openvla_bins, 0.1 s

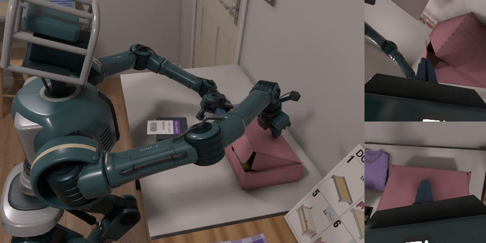R 311 40 1132, 33 60 73, 51 53 -67, 0. L 149 -1 1181, 24 59 -77, 89 18 41, 2. Base. Camera 830, 3 -79 -61

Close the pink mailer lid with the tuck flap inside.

128 128 128 128 128 128 0 129 128 128 129 129 126 0 128 128 128
